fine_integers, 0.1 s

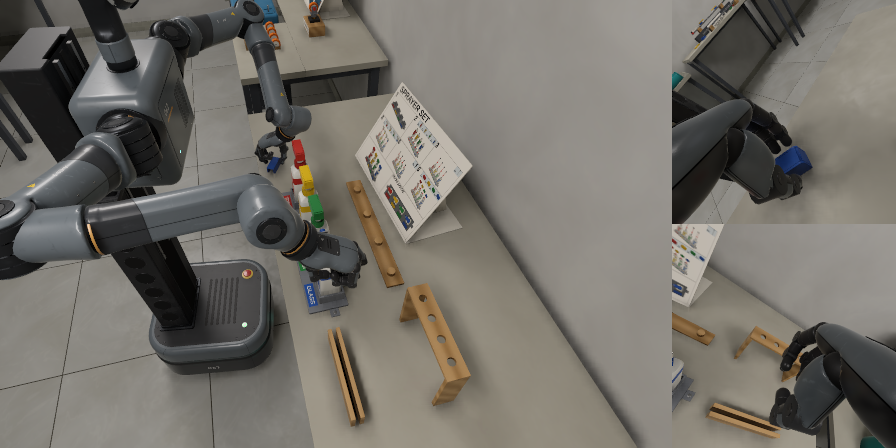R 471 -469 1085, -1 0 -100, 100 -1 -1, 11, tips 17 27 107, 26 65 109, 6 44 74, -13 40 67. L 321 217 792, 0 -1 -100, 94 -34 1, 38, tips 17 -19 123, 26 -73 125, 6 -74 124, -13 -40 67. Base. Camera 432 -877 1720, 6 64 -76, 100 -9 0
47129,-46853,108469,-22265,-22106,141,1083,1713,2714,10711,2561,6501,10875,560,4393,7434,-1310,4009,6651,32061,21724,79178,25649,18015,-18,3761,1674,-1919,12322,2590,-7299,12460,560,-7362,12426,-1311,-4028,6683,0,0,0

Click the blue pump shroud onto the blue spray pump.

47122,-46870,108468,-22265,-22105,139,1129,1704,2709,10710,2505,6511,10870,560,4427,7408,-1316,4008,6662,32031,21702,78275,25632,17985,5,3132,1688,-2225,12321,2591,-6801,12460,560,-6970,12425,-1328,-4027,6692,2,0,3
